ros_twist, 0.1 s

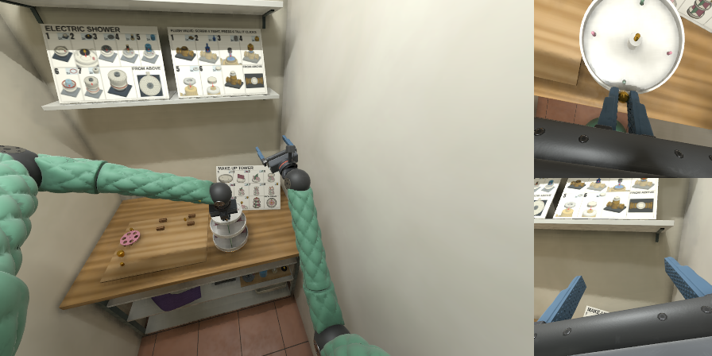R 815 49 1395, 85 48 24, 42 -87 27, 110. L 691 246 1079, 29 10 -95, 31 -95 0, 14. Base. Camera 152 13 1715, 80 6 -59, 8 -100 0

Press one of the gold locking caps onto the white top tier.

right_twist: {linear: {x: -0.001, y: -0.007, z: 0.001}, angular: {x: 0.00, y: 0.00, z: 0.00}}
right_gripper: {position: 0.110}
left_twist: {linear: {x: 0.016, y: 0.001, z: -0.018}, angular: {x: 0.00, y: 0.00, z: 0.00}}
left_gripper: {position: 0.000}
cmd_vel: {linear: {x: 0.000, y: 0.000}, angular: {z: 0.00}}
